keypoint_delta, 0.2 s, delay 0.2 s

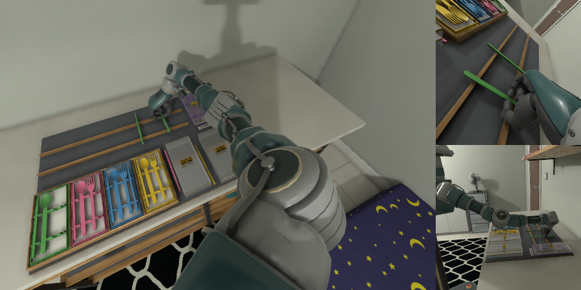R -253 596 562, -5 100 -3, -90 -6 -43, 0, tips 18 35 106, 19 56 107, 7 44 71, -10 40 63, -21 40 57. Base. Head -56 55. Camera 609, 0 82 57, 100 0 0

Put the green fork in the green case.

R500486500t501503499i500496499m500500495r500500495l500500497 B500500500 E501500
